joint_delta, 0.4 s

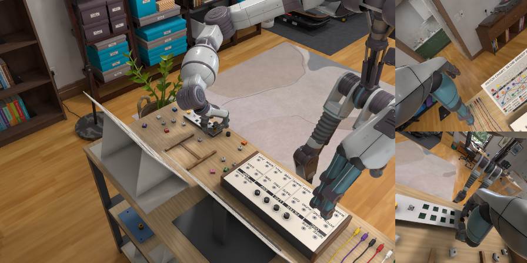R joints 77 37 -82 83 98 -102 -127, 593 -192 23, 0 0 -100, -99 11 0, 6, tips 24 39 133, 27 77 136, 9 54 93. L joints 99 64 -60 88 73 -80 20, 771 487 483, 0 0 -100, -100 0 0, 119, tips 22 14 152, 30 -130 154, 6 -130 154. Torso joints 534. Base. Camera 1186 669 936, -38 -65 -66, -86 52 -1

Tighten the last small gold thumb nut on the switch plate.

R495505508501507510523495t500504500i500495500m500500500 B500500500
